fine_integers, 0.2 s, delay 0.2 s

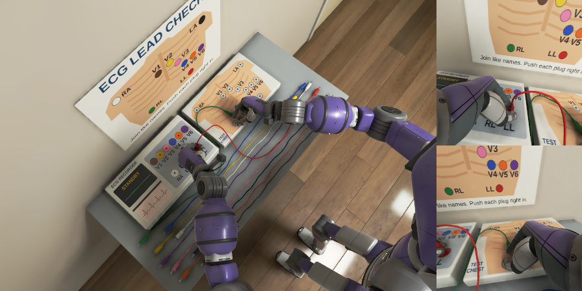R 616 -95 62, 21 53 -82, 93 -38 0, 6, tips 15 32 125, 16 62 126, 6 44 74, -10 40 66. L 652 75 71, 24 -59 -77, -93 -37 -1, 0, tips 17 -36 124, 17 -56 126, 7 -45 63, -10 -42 56. Base. Camera 401 243 1054, 20 -21 -96, -75 -66 -1
61551,-9460,6246,-22514,-15152,-7065,629,1455,3158,12469,1581,6203,12551,646,4371,7417,-972,4015,6574,65220,7456,7139,21909,-14900,7916,0,1687,-3613,12409,1684,-5641,12550,675,-4469,6307,-1005,-4244,5625,0,0,0

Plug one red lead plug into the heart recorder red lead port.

61631,-9445,6207,-22517,-15150,-7054,631,1472,3159,12473,1630,6255,12576,644,4368,7424,-977,4047,6539,65016,7560,5767,21995,-14865,7706,0,1880,-6490,11117,2217,-2726,11067,676,-4489,6282,-1004,-4277,5590,14,12,3
